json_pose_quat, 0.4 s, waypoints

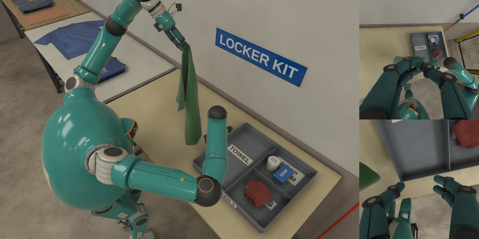R 449 -251 994, 1 0 -100, 0 -100 0, 58, tips 0 -38 145, 12 37 146, -12 37 146. L 443 -6 1401, 47 -29 -84, -9 -96 28, 0, tips 0 6 145, 12 -5 147, -12 -3 147. Base. Camera 37 -748 1856, 32 62 -72, 88 -48 -3
{"right": {"position": [0.449, -0.251, 0.994], "rotation": [0.001, -1.000, 0.001, -0.003], "gripper": 0.058, "thumb": [0.000, -0.038, 0.145], "index": [0.012, 0.037, 0.146], "middle": [-0.012, 0.037, 0.146]}, "left": {"position": [0.443, -0.006, 1.401], "rotation": [0.149, 0.958, -0.007, 0.246], "gripper": 0.000, "thumb": [0.000, 0.006, 0.145], "index": [0.012, -0.005, 0.147], "middle": [-0.012, -0.003, 0.147]}, "base": [0.000, 0.000, 0.000]}

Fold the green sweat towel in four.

{"right": {"gripper": 0.059}, "left": {"position": [0.443, -0.006, 1.402], "rotation": [0.148, 0.958, -0.008, 0.245], "thumb": [0.000, -0.020, 0.128], "index": [0.012, 0.017, 0.134], "middle": [-0.012, 0.019, 0.134]}, "base": [0.027, 0.030, 0.118]}
